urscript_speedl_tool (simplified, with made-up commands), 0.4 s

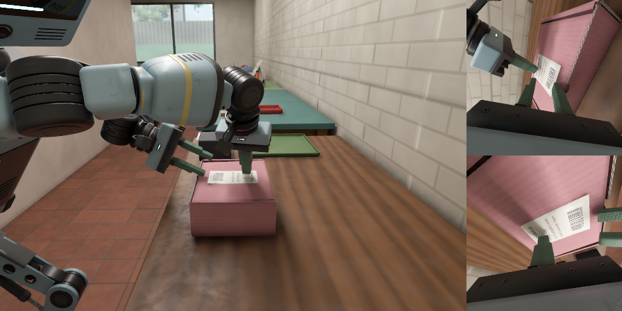R 29 259 674, 8 91 40, -97 -2 24, 0. L -71 249 676, 90 44 -2, -44 90 0, 33. Base. Camera 358, 0 32 95, 100 1 0

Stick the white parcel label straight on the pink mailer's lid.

right: speedl(in_tool([0.031, 0.065, 0.028, 0.01, 0.00, 0.00]), a=5)
right: rq_move(255)
left: speedl(in_tool([-0.178, -0.032, -0.038, -0.38, 0.00, 0.01]), a=5)
left: rq_move(162)
set_base([0.000, 0.000, 0.000])
